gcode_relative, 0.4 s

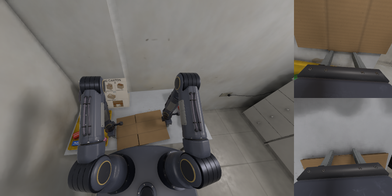R 412 -192 21, 1 -8 -100, -99 -16 0, 60. L 337 261 14, 0 -3 -100, -99 -17 0, 60. Base. Camera 48 -3 867, 61 -2 -79, -4 -100 0

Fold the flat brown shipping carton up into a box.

T1 G91 G1 X-0.6 Y3.7 Z29.1
T2 G91 G1 X-0.7 Y4.9 Z0.2
